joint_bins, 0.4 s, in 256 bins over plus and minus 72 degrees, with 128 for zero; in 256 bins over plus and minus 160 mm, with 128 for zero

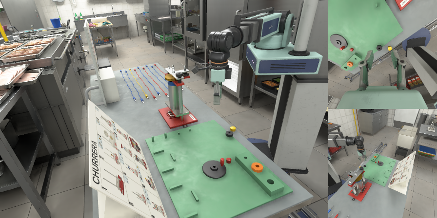R joints -60 92 58 58 0 -92 67, 342 497 181, 0 0 -100, -13 -99 0, 48. Torso joints 703. Base. Camera 372 1265 568, 22 -84 -49, -97 -20 -9

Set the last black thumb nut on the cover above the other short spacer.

121 115 130 130 128 141 111 127 128 128 128 128
